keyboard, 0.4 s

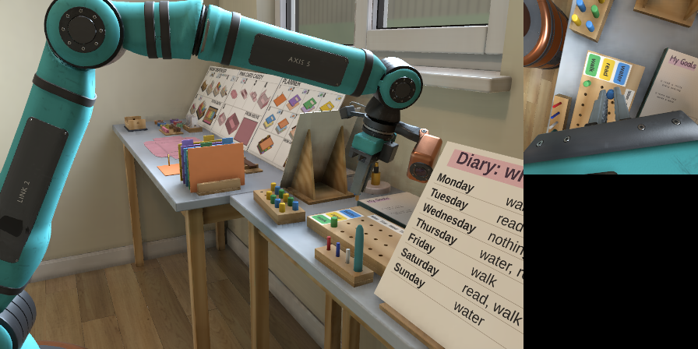R 197 302 930, -23 96 16, 59 0 81, 12. Camera 404, 0 28 96, 100 2 0

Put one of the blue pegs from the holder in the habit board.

> d5 f25 s1 x12
